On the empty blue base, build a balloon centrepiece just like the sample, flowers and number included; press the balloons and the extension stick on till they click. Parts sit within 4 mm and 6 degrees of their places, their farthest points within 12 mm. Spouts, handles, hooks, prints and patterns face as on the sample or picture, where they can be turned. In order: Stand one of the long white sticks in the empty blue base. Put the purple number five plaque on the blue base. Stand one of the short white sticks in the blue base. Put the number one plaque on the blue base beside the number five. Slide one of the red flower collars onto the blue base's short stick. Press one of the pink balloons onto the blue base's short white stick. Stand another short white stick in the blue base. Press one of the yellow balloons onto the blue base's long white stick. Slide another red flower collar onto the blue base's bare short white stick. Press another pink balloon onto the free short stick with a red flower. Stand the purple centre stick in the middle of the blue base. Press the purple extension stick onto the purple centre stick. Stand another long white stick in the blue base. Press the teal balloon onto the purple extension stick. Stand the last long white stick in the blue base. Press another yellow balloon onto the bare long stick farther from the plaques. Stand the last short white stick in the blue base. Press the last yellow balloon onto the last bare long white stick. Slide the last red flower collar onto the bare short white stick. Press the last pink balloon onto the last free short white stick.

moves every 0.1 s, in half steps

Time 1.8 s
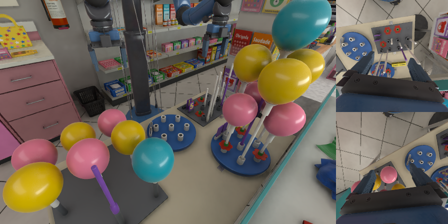C538 R450562395500600500593500537094e424529467 L560562440500600500593500538094e528529509

R500500500500500500460 L500500500500500500460
R502500503497496499460 L499500503496498498460
R505498511495490499460 L499500505491494496460
R508498521492482495500 L499498510485488495500
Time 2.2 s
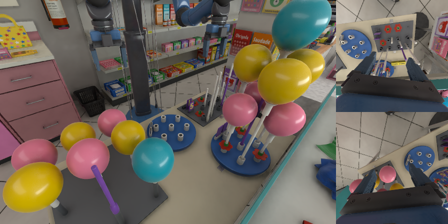C538 R451562396501600497591500542083e424530468 L560563441502600495591500541077e528531511

R509498527490476495460 L499498514480484491460
R512498530489472493460 L498498515477482488460
R513498532488468491463 L497496518475480485500
R511498538488468491500 L499496517475480485500
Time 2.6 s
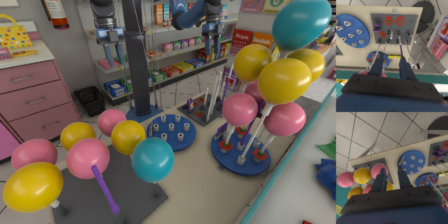C538 R454562403509599489578500562025e422535477 L560562445514597478584500554035e522537522

R509500546487468489500 L499498517476480484500
R508500556488468488500 L499498517477480481500
R508502568490470487500 L500498519477480481500
R505502574489470486500 L501496521477478481500
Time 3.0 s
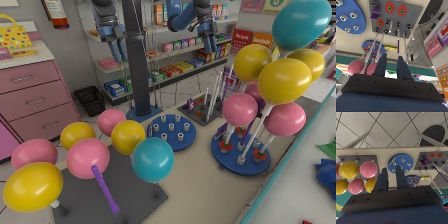C538 R455562417521596483561500579024e417541490 L560562448531588465575500566030e515542535

R504504580488468484500 L501496521479478480500
R502504583490470483500 L501496521479480480500
R501506582492470484500 L501494521479480478500
R502508581492470484500 L501494521481480476500
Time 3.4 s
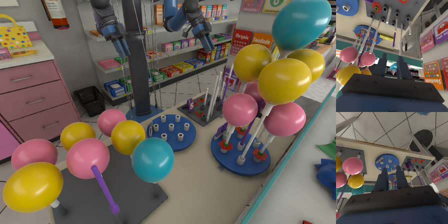C538 R455563435538591483541500591024e409545510 L560560453551575459563500578030e509545548

R503510582493470481500 L501496521481480476500
R502510581496472482500 L502496522484480477500
R502508576497474483500 L501494521486482478500
R501506563496478486500 L501496518489484481500
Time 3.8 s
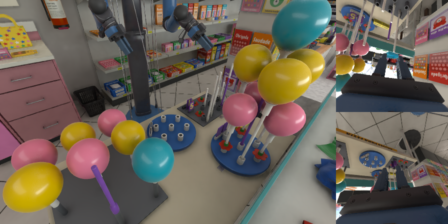C538 R456565453552584489521500598024e403544528 L560559458569560459551500586030e507545557

R501504548498482489500 L501498513492488486500
R502502529500488493500 L500500507495494491500
L499500503
hold
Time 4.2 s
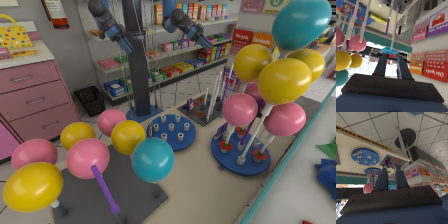C538 R456565458557582492514500599024e401543535 L560559459574554460547500588030e506545560

R499500498500500500500
R500500500
hold
B502499500
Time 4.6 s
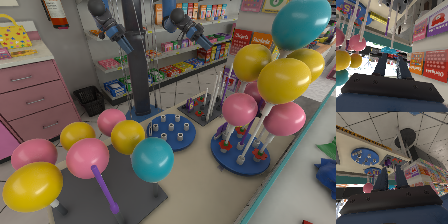C538 R456565458557582492514500599024e401543535 L560559459574554460547500588030e506545560

B507495500
B514491500
B521487500
B528483501
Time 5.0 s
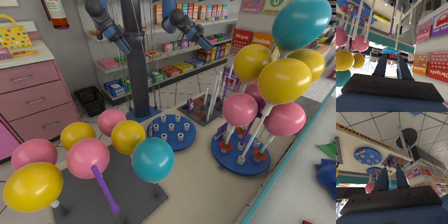C538 R455565451557582492514500599024e400543529 L559559452574554460547501588030e505545553

B532480501
B535478501
B536477500
B536477500
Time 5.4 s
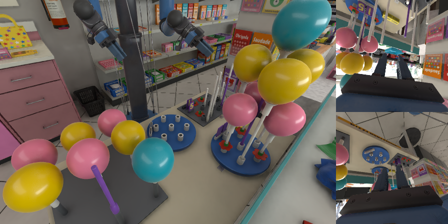C538 R451565431557582492514500599024e397543510 L556559432574555460547500588030e502545536

B535477501
B533479501
B529482501
B524485500
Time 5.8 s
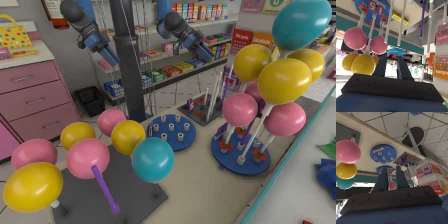C538 R448566414557582493513500599024e394543493 L553559416574555461547500588030e499545518

B519488500
B512493500
B505497500
hold
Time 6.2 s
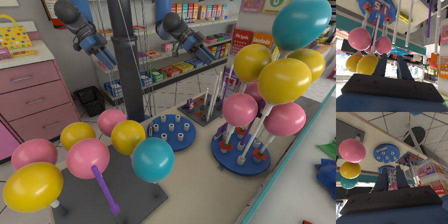C538 R448566409557582493513500599024e393543486 L552559411574555461547500588030e498545511

hold
hold
hold
hold
